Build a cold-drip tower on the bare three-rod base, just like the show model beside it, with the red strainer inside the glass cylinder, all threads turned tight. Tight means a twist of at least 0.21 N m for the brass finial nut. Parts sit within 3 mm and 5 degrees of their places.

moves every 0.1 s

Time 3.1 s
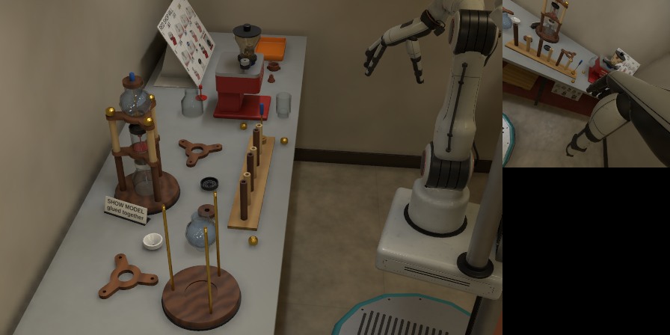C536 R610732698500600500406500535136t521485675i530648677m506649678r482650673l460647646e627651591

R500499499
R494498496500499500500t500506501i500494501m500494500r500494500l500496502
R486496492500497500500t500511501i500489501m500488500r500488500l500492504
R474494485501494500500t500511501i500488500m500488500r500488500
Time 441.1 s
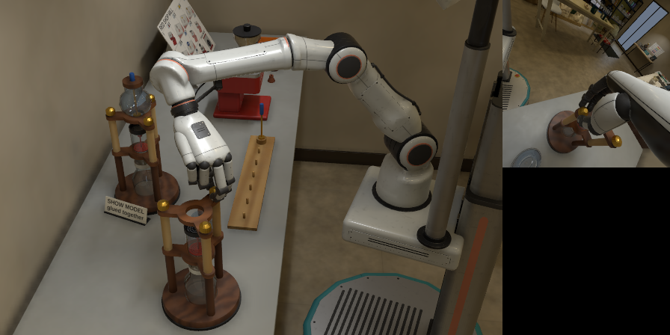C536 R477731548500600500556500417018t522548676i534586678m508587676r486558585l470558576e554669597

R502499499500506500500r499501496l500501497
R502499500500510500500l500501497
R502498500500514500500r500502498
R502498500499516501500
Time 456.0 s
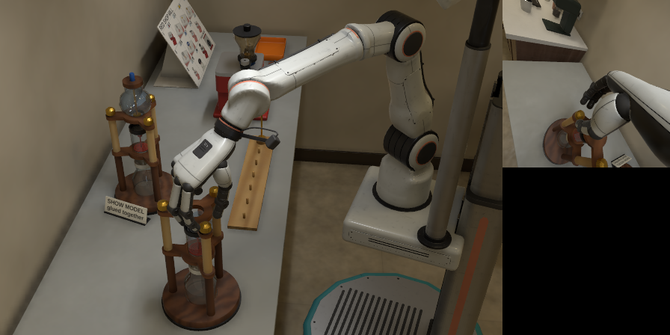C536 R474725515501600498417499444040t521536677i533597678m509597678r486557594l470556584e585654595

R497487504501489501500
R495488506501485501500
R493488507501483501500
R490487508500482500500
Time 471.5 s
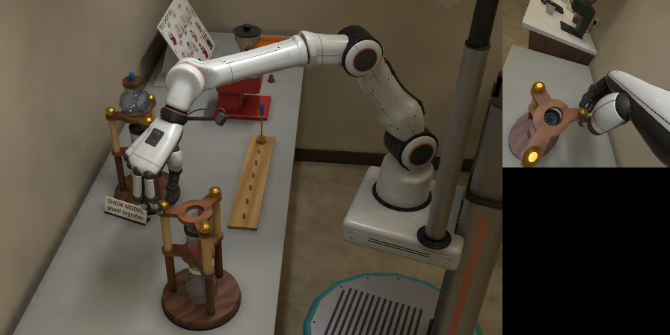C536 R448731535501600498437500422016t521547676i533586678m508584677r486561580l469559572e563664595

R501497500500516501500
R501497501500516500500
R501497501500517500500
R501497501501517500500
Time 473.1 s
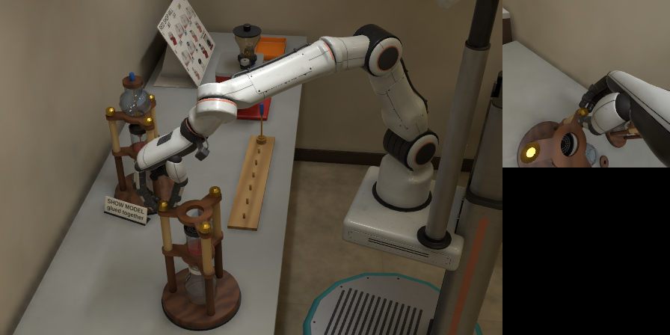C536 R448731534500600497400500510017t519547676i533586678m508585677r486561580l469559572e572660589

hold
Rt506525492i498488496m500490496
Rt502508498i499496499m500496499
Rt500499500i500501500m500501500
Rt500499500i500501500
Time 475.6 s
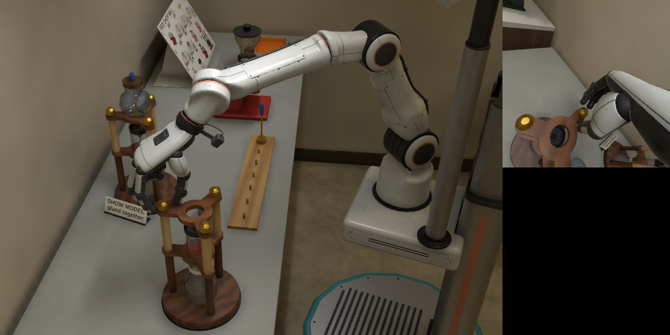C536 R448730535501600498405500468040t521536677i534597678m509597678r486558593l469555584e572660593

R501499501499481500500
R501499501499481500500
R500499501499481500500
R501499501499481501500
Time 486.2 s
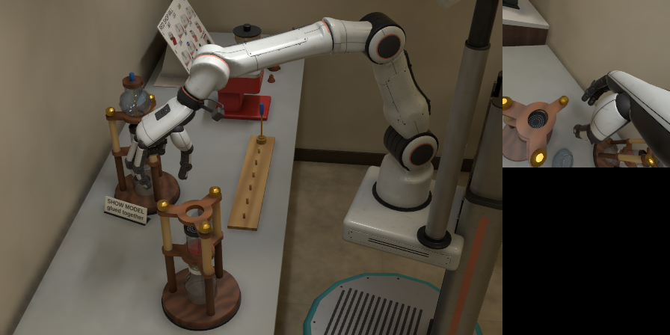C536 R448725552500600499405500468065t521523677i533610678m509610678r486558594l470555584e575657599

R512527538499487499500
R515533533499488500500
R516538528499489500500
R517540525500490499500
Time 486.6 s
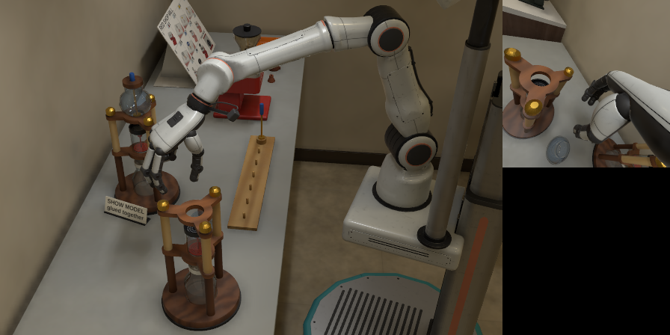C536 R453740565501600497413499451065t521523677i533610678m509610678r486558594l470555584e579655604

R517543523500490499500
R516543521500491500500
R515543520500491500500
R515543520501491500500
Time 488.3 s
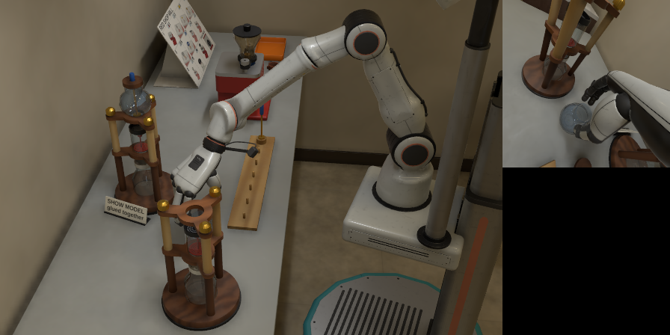C536 R463782581500600500428500430065t521523677i533610678m509610678r486558594l470555584e568660609

hold
hold
Rt500505500i500497500m500497500
Rt500507500i500495500m500495500
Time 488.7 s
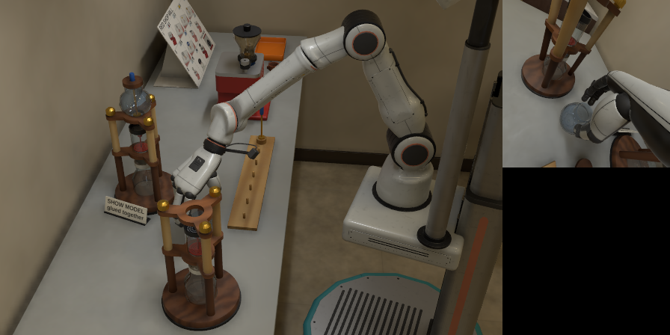C536 R463783581499600499428499430061t521526677i533608678m509608678r486558594l470555584e567660609

Ri500495500m500495500
Rt500504500i500495500m500495500
Rt500504500i500495500m500495500
Rt500504500i500495500m500495500
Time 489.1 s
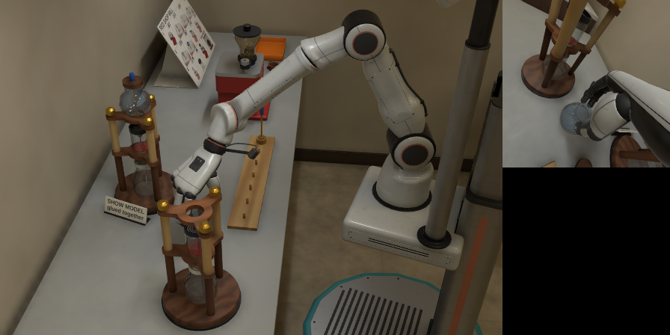C536 R463783582499600499428499430049t521531677i533601678m509601678r486558594l470555584e567660609

Rt500499500i500495500m500495500
Ri501500500m500495500
Ri500501500m500499500
Rt501511498i499496499m500498499r500500499l500500499
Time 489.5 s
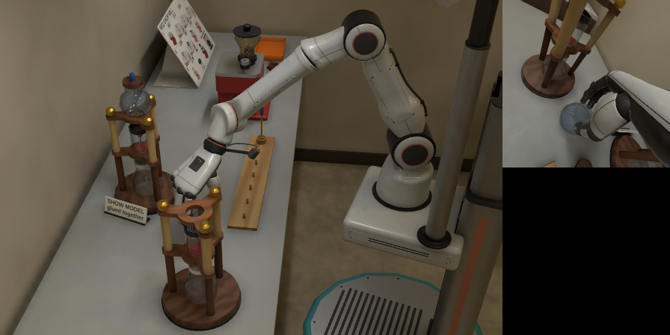C536 R463783581499600499428499430049t521529677i534600678m509598678r486558594l470555584e567660609

Rt501520496i499491498m500494497r500500496l500500496
Rt502524495i499488498m500489496l501500496
Rr500500496l501501496
Ri498488497m500489496r500500496l501501496
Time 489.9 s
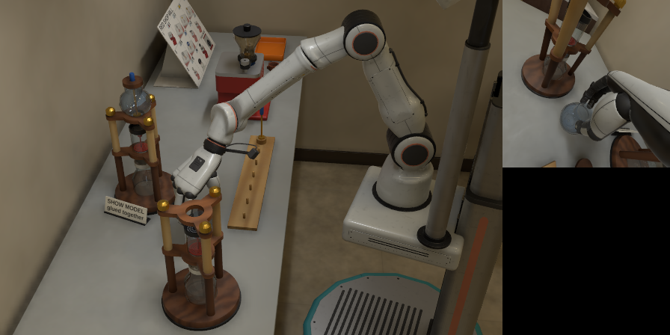C536 R463783581499600499428499430044t522533676i534599678m509598678r486557589l470556580e567660609

Rr500500496
Rr499501496l500501497
Rr499501496l500501497
hold
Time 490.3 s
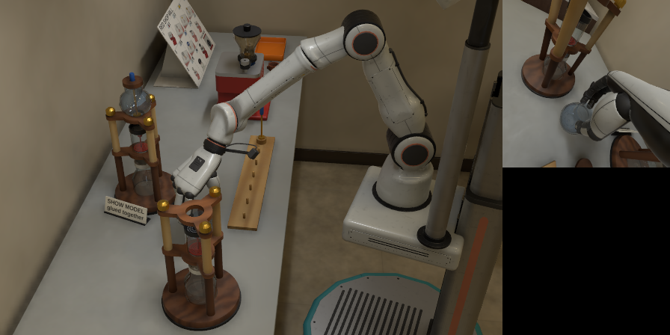C536 R463783582500600499428499430044t521533676i534598678m509597677r486558583l470557575e567660609

Rr500501496l500501497
R501497500
R501489500
R501477500t501522495r500502499l500501499
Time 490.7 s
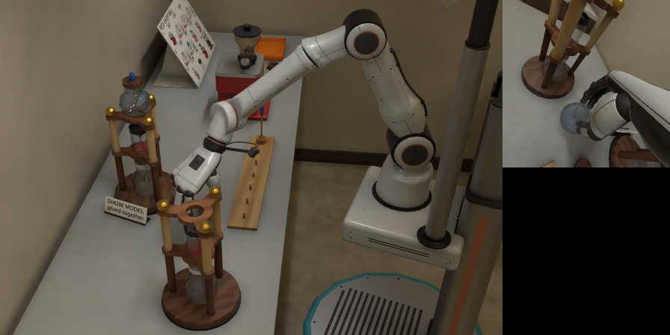C536 R463780581500600499428499430044t522533676i534598678m509597677r486559580l469558573e568660609

R501463498
R501452495501500500500
R502447491501500501500
R502446488501500501500
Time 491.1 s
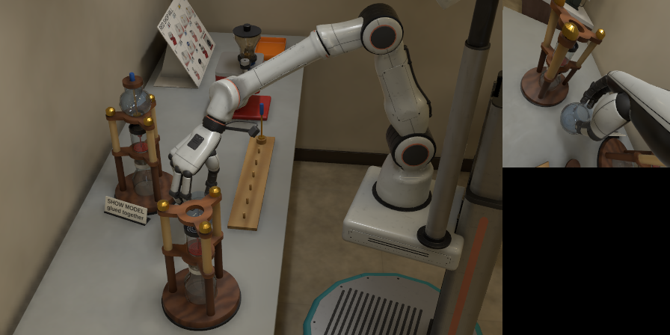C536 R463761578498600500428499431044t521533676i534598678m509597677r486560580l469559572e577656609

R501446485501499501500
R501446484
R500447484501500500500
R498447484502500501500
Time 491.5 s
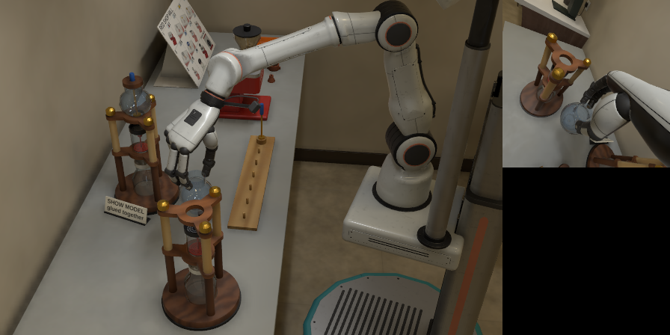C536 R463738572497600502428499430044t521533676i534598678m509597677r486560580l469559572e585653607

R497448483
R496447483
R496448482
R497449479499499499500
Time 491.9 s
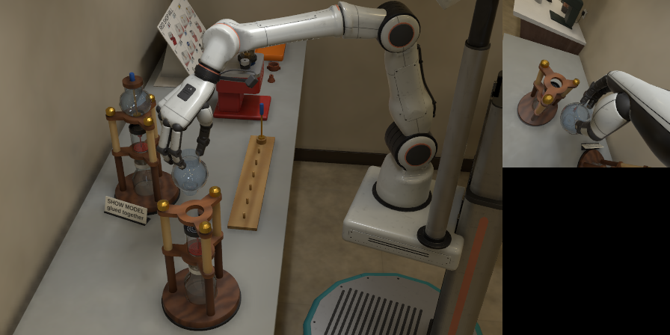C536 R461719565496600503428499430044t521533676i534598678m509597677r486560580l469559572e585653606

R499453473498499499500
R501460467498500499500
R505472458498501499500
R509484452498501499500
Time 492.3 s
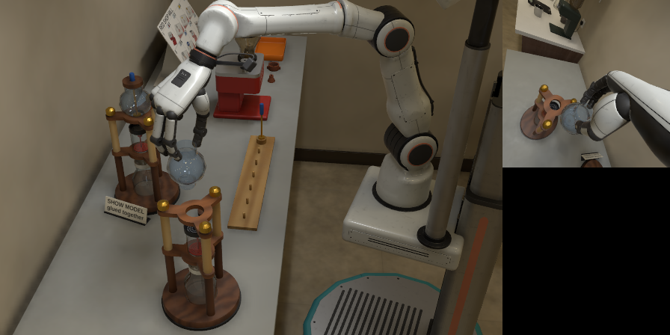C536 R462702550498600501428499430044t521533676i534598678m509597677r486560580l469559572e581655603

R512496453
R512505460499500499500
R509509475
R505510488
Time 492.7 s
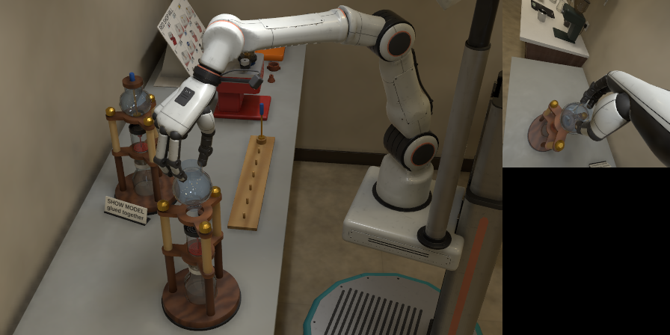C536 R466704533500600500428501431044t521533676i534598678m509597677r486560580l469559572e580655598

R502506498
hold
R501498501499500501500
hold
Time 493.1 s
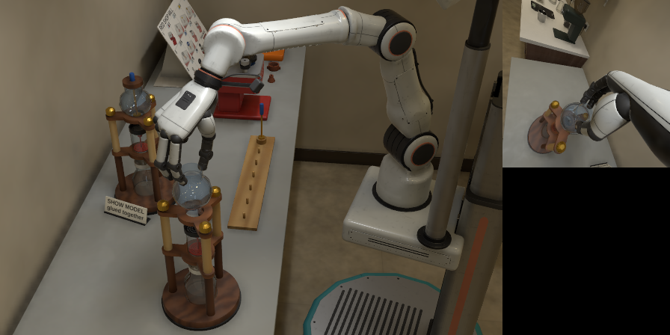C536 R466706532500600499428499431044t521533676i534598678m509597677r486560580l469559572e581655598

hold
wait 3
R501499502
hold
Rt502523495m499490498r499501499
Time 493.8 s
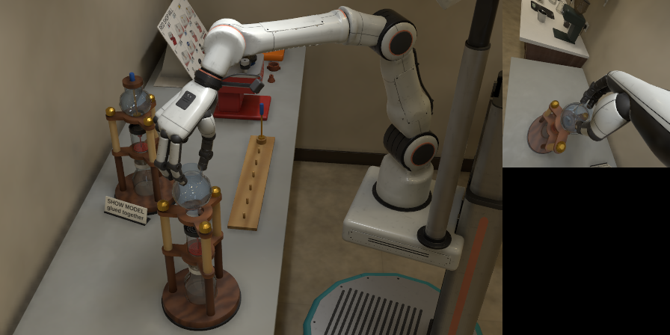C536 R466706532500600499428499431044t521533676i534598678m509597677r486560580l469559572e581655599

hold
hold
R502499501499500499500
R502501501499500498500
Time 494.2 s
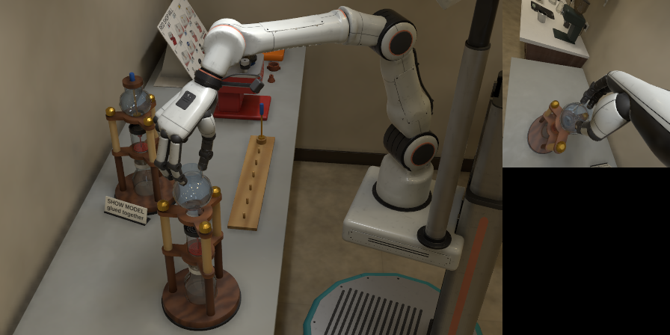C536 R466706532500600499428499431044t521533677i533598678m508597678r485561579l469559572e581655599

R502502501
R502503501499500499500
R502504501
R501505501
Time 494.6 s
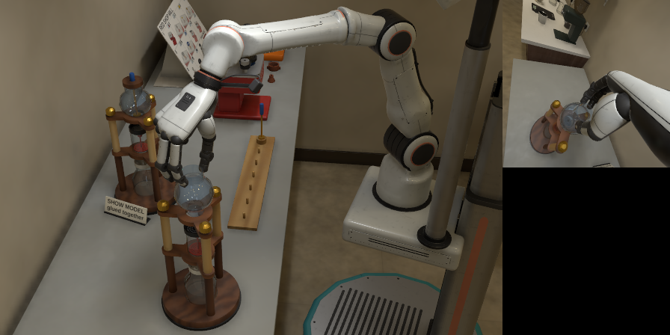C536 R467707533502600498428500431044t521533676i533598678m508597678r485561579l469559572e581655599

R501498501
hold
hold
hold
hold
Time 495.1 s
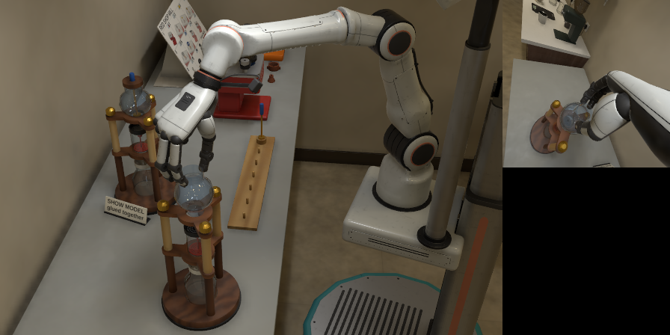C536 R467707533502600498428500431044t521533677i533598678m508597678r485561579l469559572e581655599

hold
R501496501
R501494501
hold
R501497500
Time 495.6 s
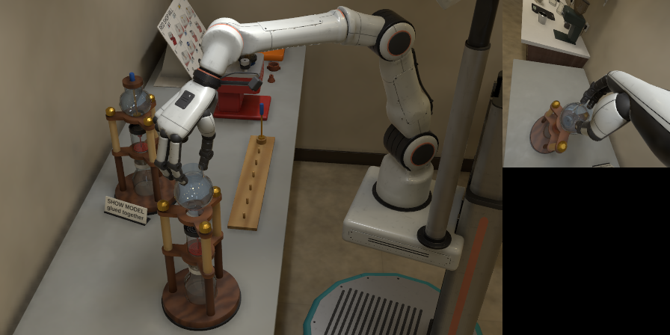C536 R467706533502600498428500431044t521533677i533598678m508597678r485561579l469559572e581655599

hold
hold
hold
R502499501501500502500
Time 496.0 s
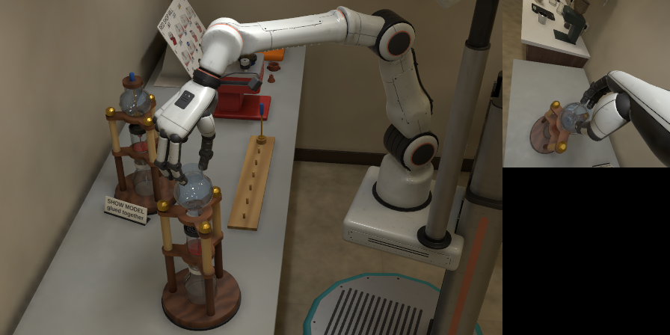C536 R466706532502600498428500431044t521533677i533598678m508597678r485561579l469559572e580655599

R503501501502500504500
R503503500
R502503500
R501504501
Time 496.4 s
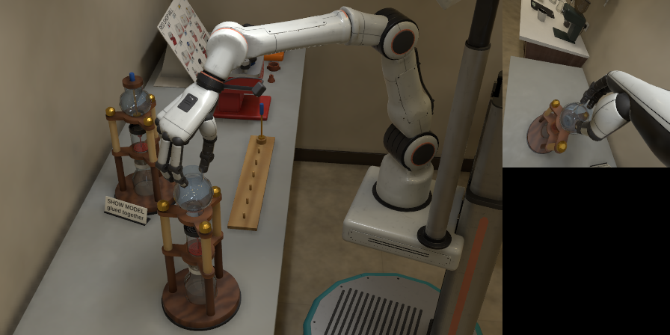C536 R467708532499600500428499431044t521533677i533598678m508597678r485561579l469559572e582655599

R501504501
R501504501
R502504501
R502505501
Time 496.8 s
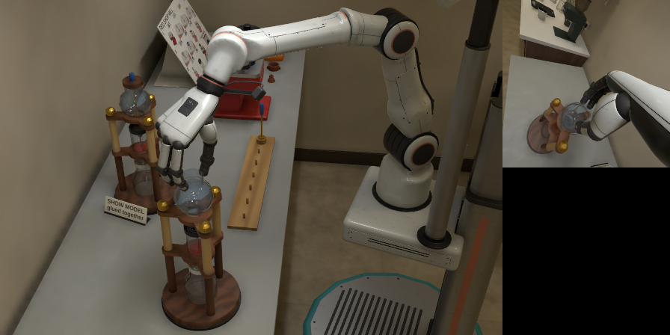C536 R467710533499600500428499431044t521533677i533598678m508597678r485561579l469559572e583654599

R501504501
R501504500
R501503501
hold
R501498501
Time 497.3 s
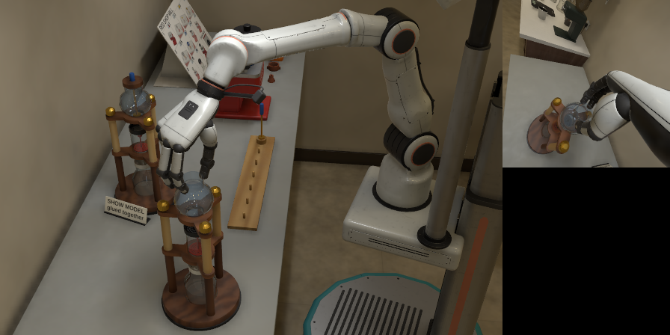C536 R467712533499600500428499431044t521533677i533598678m508597678r485561579l469559572e583654599

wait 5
Rt500513497i499493499m500494498
Rt500502500i500499500m500499500
Rt500499500i500501500m500501500
Rt500499500i500501500m500501500
Rt500499500i500502500m500502500
Rt500498500i500502500m500503500
Rt500493500i500507500m500509500r500498503l501498503
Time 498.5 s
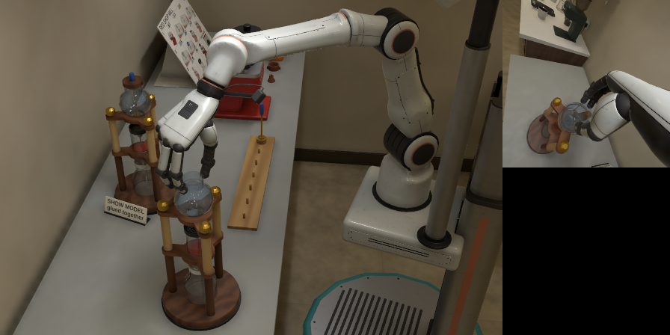C536 R467712533499600500428499431049t521530677i534601678m508600679r485561579l469559572e583654599

Rr500499505l500498505
Rt500496500m501505499r501496507l501498508
Rr500498508l501498506
R501497501t500501500r500499506l501500504
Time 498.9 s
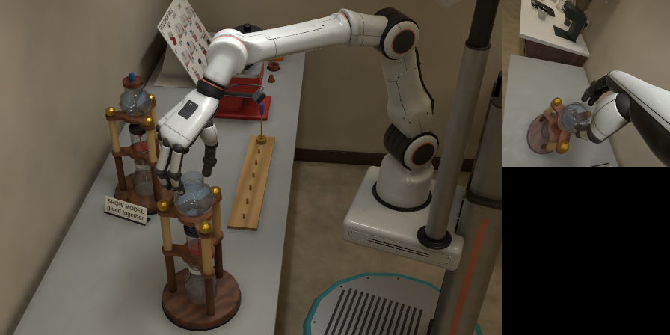C536 R467712532499600500428499431063t521524677i534608678m509608678r486557588l469556580e583654599

R501490501r500501505l501500502
R501482502t500504500i500497500m500497500r500500504l501499504
R502479507t500509500i500491500m500492500
R504482514500501500500t500512500i500488500m500488500
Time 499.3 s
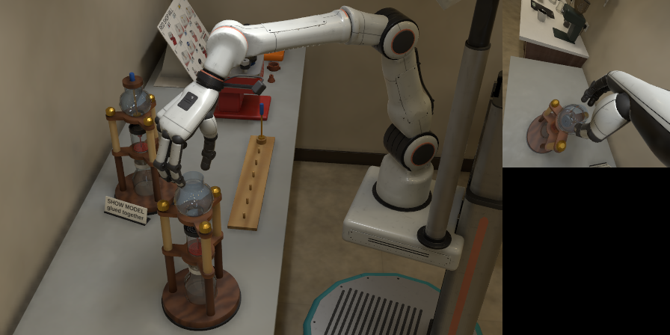C536 R467706534498600500428499430054t521529677i534604678m509604678r486557594l470555584e583654599

R507485528t500512500i500487500m500488500
R510486541500502500500t500510500i500494500m500494500
R511488549t500503500i500495500m500495500
R511491551500501499500t500499500i500499500m500499500
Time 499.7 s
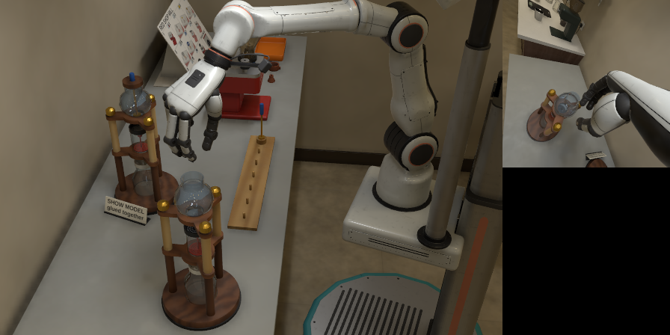C536 R470700549498600499427498432030t521541677i534592678m509593678r486557594l470555585e590652604

R510496552500501499500t501505498i500495499m500497499r500500499l500501499
R511499553500501499500t500502500i500499500m500498500r499500500l500501500
R511502553500501498500t500505499i500497499m500498499r500500499l500500499
R511505553t501509498i499496499m500496499r500500496l501500496
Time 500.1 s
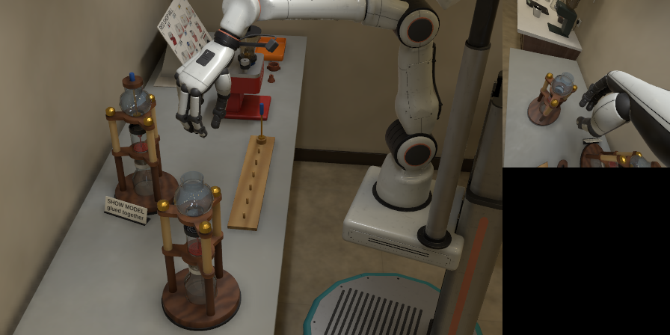C536 R474699571498600498426497433025t521544676i534589678m509590677r486557593l469556584e597651608

R510508553t500499500i500501500m500500501r500500501l501500500
R510510553500501499500m500501501r500500502
R510512553500501498500
R510514552t500498501l500500501
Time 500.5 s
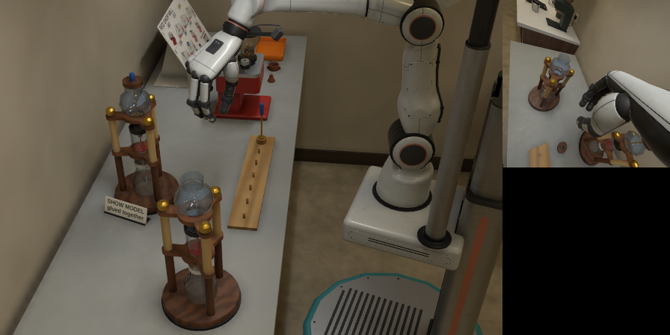C536 R477704594499600497425497434025t521543676i534589678m509590678r486557594l470556584e601650610

R510516550
R511518550500499498500
R510520549
R510522549
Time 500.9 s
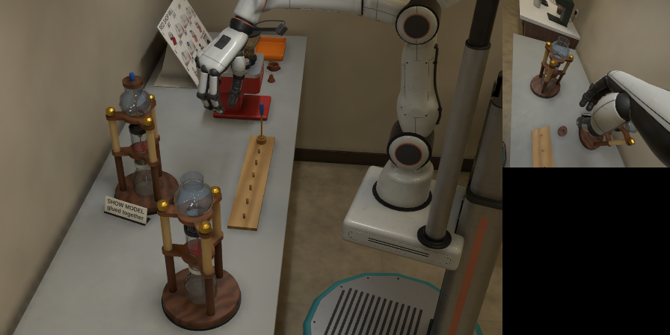C536 R481711615500600496425498433026t521543677i534590678m509590678r486557594l470556585e600651612

R510523548
R510523548
R510523548501499498500
R511525547
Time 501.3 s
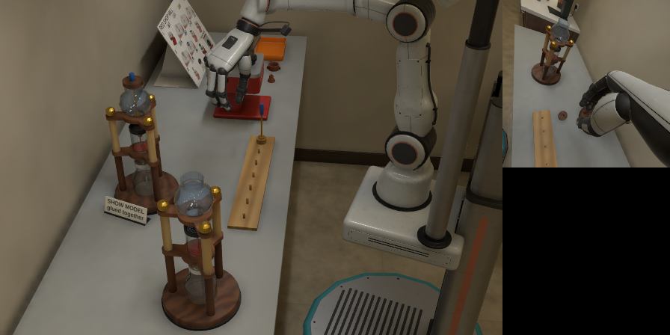C536 R485721636501600496426498433026t521543677i534590678m509590678r486557594l470556585e596651616

R511525546
R511525546
R512525547
R512525546501499499500
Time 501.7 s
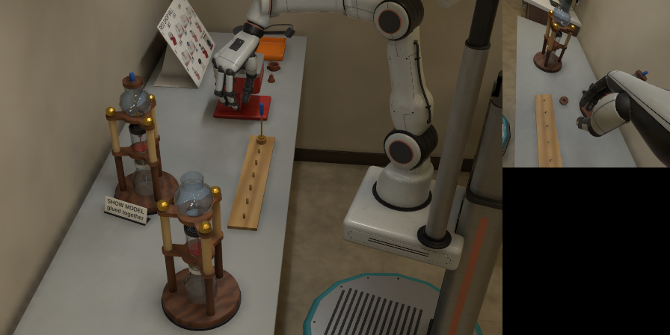C536 R489732656502600496426499433026t521543677i534590678m509590678r486557594l470556585e590653623

R512525545
R512525545501499500500
R513525545
R514524544
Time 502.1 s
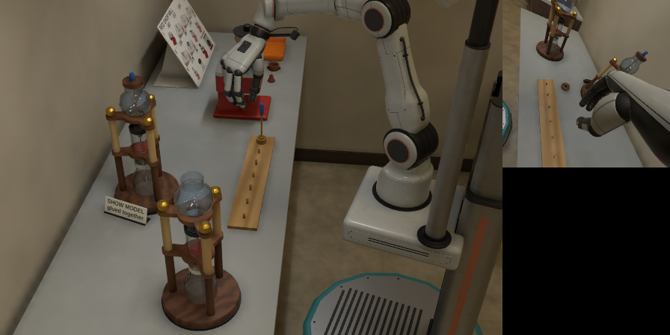C536 R494743676502600496427499432026t521543677i534590678m509590678r486557594l470556585e584657634

R515523544502499500500
R515523545
R515523546
R516521545502500501500
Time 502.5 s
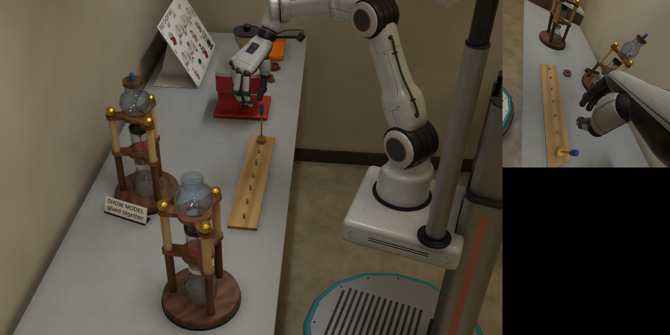C536 R499754696501600497428499431026t521543677i534590678m509590678r486557594l470556585e580663646

R516519543
R515516539502500501500
R511514529
R507510518502500500500
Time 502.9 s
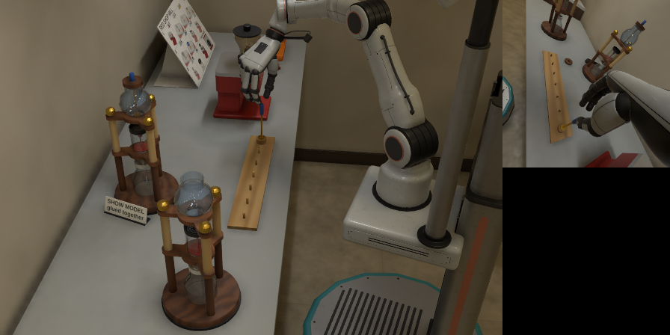C536 R505761713500600498428499431026t521543677i534590678m509590678r486557594l470556585e578670657

R504504507
R502500501
hold
hold
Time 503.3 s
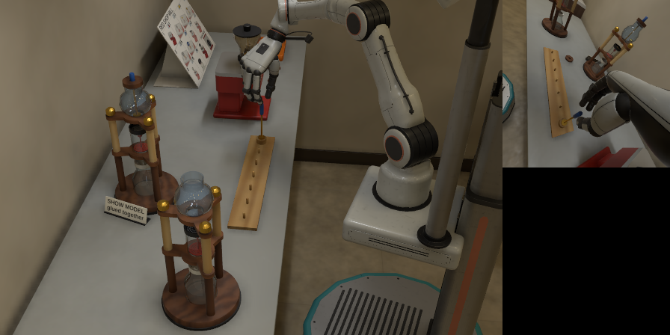C536 R506763716500600499428500431026t521543677i534590678m509590678r486557594l470556585e578671658

R500499499
hold
R500499498
R500499497
hold
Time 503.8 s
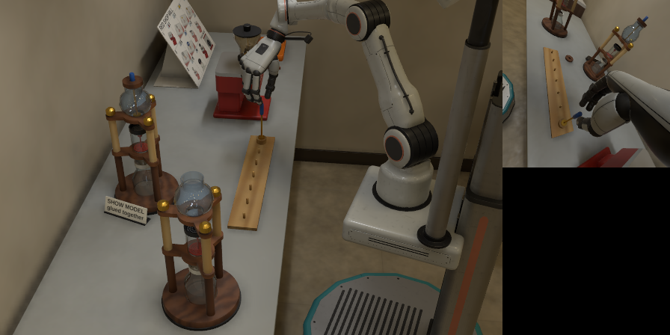C536 R506763715500600500428500431026t521543677i534590678m509590678r486557594l470556585e578671658

hold
hold
R500508500
R500516500501499500500
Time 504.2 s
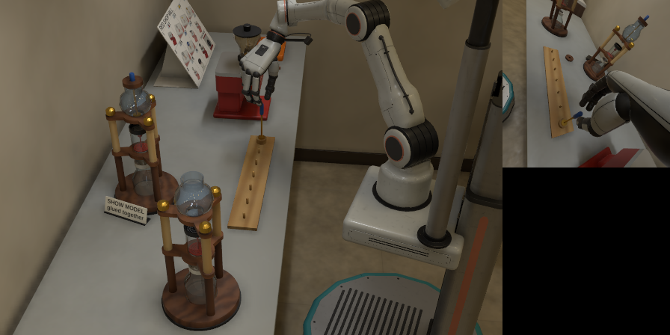C536 R505764715500600500428500431026t521543677i534590678m509590678r486557594l470556585e578671658

R500520500
R500515499
R501509499
hold
